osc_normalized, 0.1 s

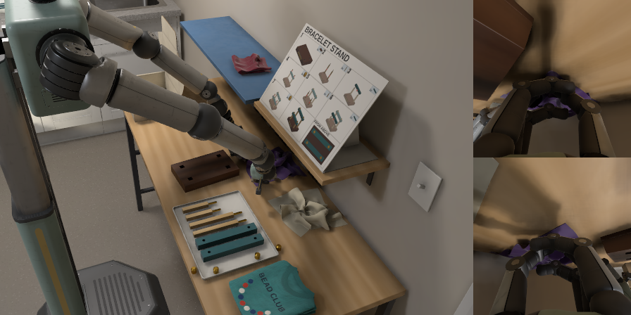R 682 -87 27, 30 49 -82, -85 52 0, 0, tips 0 -4 140, 23 -18 117, 0 8 145, -23 -18 118. L 677 73 18, 37 -38 -85, 73 69 1, 1, tips 0 8 142, 23 18 115, 0 -10 147, -23 18 115. Base. Camera 52 -1204 1113, 33 72 -61, 92 -39 3

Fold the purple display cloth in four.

[0.000, 0.000, 0.000, 0.000, 0.000, 0.000, 1.00, 0.000, 0.000, 0.008, 0.000, 0.000, 0.000, 0.000, 0.000, 0.000, 0.000, 0.000, 0.000, 0.000, 0.000, 0.000, 0.000, 0.000, 0.000, 1.00, 0.000, 0.009, 0.002, 0.000, 0.000, 0.000, 0.000, 0.000, 0.000, 0.000, 0.000, 0.000, 0.000, 0.000, 0.000]
